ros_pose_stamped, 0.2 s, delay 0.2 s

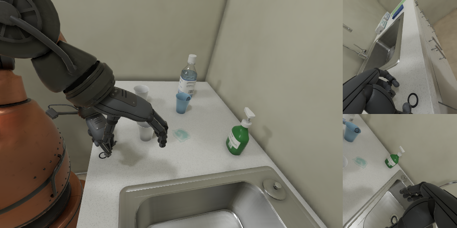R 460 -231 216, 0 0 -100, 100 0 0, 81, tips 13 -10 103, 18 89 104, 3 90 105, -11 90 102. L 368 -99 27, 1 -2 -100, -58 82 -2, 23, tips 14 -15 90, 14 -65 92, 5 -37 62, -8 -34 55. Camera 456 -447 443, 25 75 -61, 97 -22 12
right_pose: {position: {x: 0.4604, y: -0.2305, z: 0.2162}, orientation: {x: -0.707, y: -0.707, z: 0.000, w: 0.000}}
right_gripper: {position: 0.0806}
right_thumb: {thumb_x: 0.0125, thumb_y: -0.0103, thumb_z: 0.1033}
right_index: {index_x: 0.0178, index_y: 0.0890, index_z: 0.1043}
right_middle: {middle_x: 0.0033, middle_y: 0.0896, middle_z: 0.1053}
right_ring: {ring_x: -0.0106, ring_y: 0.0899, ring_z: 0.1022}
left_pose: {position: {x: 0.3676, y: -0.0993, z: 0.0273}, orientation: {x: -0.302, y: 0.953, z: -0.013, w: 0.001}}
left_gripper: {position: 0.0235}
left_thumb: {thumb_x: 0.0138, thumb_y: -0.0146, thumb_z: 0.0902}
left_index: {index_x: 0.0135, index_y: -0.0646, index_z: 0.0917}
left_middle: {middle_x: 0.0055, middle_y: -0.0367, middle_z: 0.0622}
left_ring: {ring_x: -0.0084, ring_y: -0.0337, ring_z: 0.0553}

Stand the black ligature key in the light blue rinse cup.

right_pose: {position: {x: 0.4605, y: -0.2305, z: 0.2162}, orientation: {x: -0.707, y: -0.707, z: 0.000, w: 0.000}}
left_pose: {position: {x: 0.3684, y: -0.0987, z: 0.0201}, orientation: {x: -0.302, y: 0.953, z: -0.013, w: 0.001}}
left_gripper: {position: 0.0237}
left_thumb: {thumb_x: 0.0137, thumb_y: -0.0144, thumb_z: 0.0902}
left_index: {index_x: 0.0135, index_y: -0.0647, index_z: 0.0919}
left_middle: {middle_x: 0.0054, middle_y: -0.0367, middle_z: 0.0623}
left_ring: {ring_x: -0.0084, ring_y: -0.0337, ring_z: 0.0552}
